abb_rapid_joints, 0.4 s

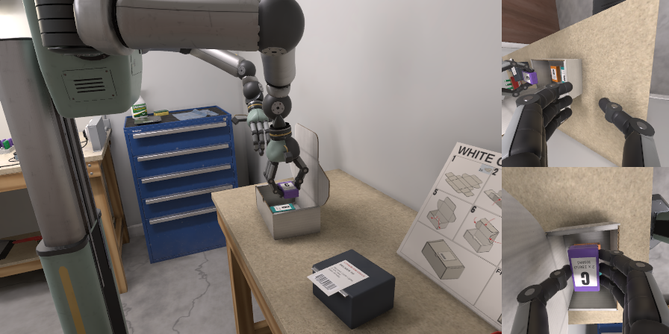R joints 86 19 -110 98 -68 -11 -10, 494 -60 990, 8 0 -100, -100 2 -8, 36, tips 0 -28 144, 23 26 147, 0 26 147, -23 26 147. L joints 89 61 -115 101 -43 23 37, 485 231 1026, -4 -57 -82, 7 82 -57, 40, tips 0 30 145, 23 -28 146, 0 -28 147, -23 -28 147. Torso joints 919. Base. Camera 252 -929 1367, 15 93 -33, 98 -19 -7
T_ROB_R: MoveAbsJ [86.4,18.6,-109.9,98.1,-68.4,-11.2,-9.9], vmax, fine, tool0;
T_ROB_R: g_MoveTo 36.0;
T_ROB_R: Set_thumb [0.0,-27.5,144.3];
T_ROB_R: Set_index [23.0,26.0,146.6];
T_ROB_R: Set_middle [0.0,26.2,146.8];
T_ROB_R: Set_ring [-23.0,26.3,146.6];
T_ROB_L: MoveAbsJ [88.6,61.3,-115.0,100.8,-43.5,22.9,36.6], vmax, fine, tool0;
T_ROB_L: g_MoveTo 40.0;
T_ROB_L: Set_thumb [0.0,29.9,144.9];
T_ROB_L: Set_index [23.0,-28.0,146.5];
T_ROB_L: Set_middle [0.0,-27.8,146.7];
T_ROB_L: Set_ring [-23.0,-27.8,146.7];
Set_torso [919.3];
Set_base [0.0,0.0,0.0];

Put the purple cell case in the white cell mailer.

T_ROB_R: MoveAbsJ [85.4,11.3,-109.0,93.2,-69.0,-11.7,-8.8], vmax, fine, tool0;
T_ROB_R: g_MoveTo 21.5;
T_ROB_R: Set_thumb [0.0,3.9,130.8];
T_ROB_R: Set_index [23.0,7.1,140.7];
T_ROB_R: Set_middle [0.0,7.2,140.8];
T_ROB_R: Set_ring [-23.0,7.4,140.7];
T_ROB_L: MoveAbsJ [88.6,61.2,-114.9,100.9,-43.5,22.7,36.9], vmax, fine, tool0;
T_ROB_L: g_MoveTo 40.1;
T_ROB_L: Set_thumb [0.0,30.3,144.8];
T_ROB_L: Set_index [23.0,-27.7,146.5];
T_ROB_L: Set_middle [0.0,-27.6,146.9];
T_ROB_L: Set_ring [-23.0,-27.2,146.2];
Set_base [0.0,0.2,0.0];
